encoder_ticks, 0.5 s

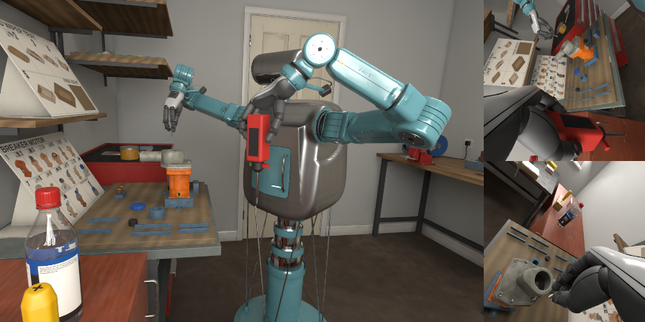R joints 133 66 -94 123 100 -78 22, 420 -240 303, 0 -13 -99, 81 58 -8, 0, tips 15 38 124, 24 52 126, 7 55 125. L joints 109 69 -67 111 110 -77 -37, 459 270 325, 35 9 -93, -23 97 0, 36, tips 15 -20 124, 21 -72 126, 4 -72 126. Torso joints 295. Base. Camera 916 751 392, -64 -75 -19, -76 64 3
3564,2801,978,3449,3185,1164,2297,0,15,38,124,24,52,126,7,55,125,3286,2837,1284,3310,3298,1169,1630,36,15,-20,124,21,-72,126,4,-72,126,295,0,0,2048

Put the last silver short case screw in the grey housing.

3584,2579,906,3413,3038,1061,2788,0,15,41,123,23,49,125,6,54,125,3284,2837,1283,3309,3298,1170,1629,21,17,-46,117,20,-53,120,4,-65,124,296,0,0,2048
